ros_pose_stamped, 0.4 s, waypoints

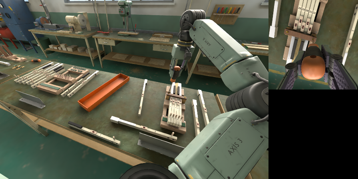R 772 -25 242, 0 0 -100, -29 96 0, 31. Base. Camera 235 29 539, 71 26 -66, 34 -94 0
pose: {position: {x: 0.7719, y: -0.0248, z: 0.2421}, orientation: {x: 0.146, y: -0.989, z: -0.001, w: 0.001}}
gripper: {position: 0.0307}
base: {forward: 0.0000, left: 0.0000, turn_left: 0.000}

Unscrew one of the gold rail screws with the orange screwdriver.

pose: {position: {x: 0.7727, y: -0.0232, z: 0.2476}, orientation: {x: -0.071, y: -0.997, z: -0.002, w: 0.002}}
gripper: {position: 0.0212}
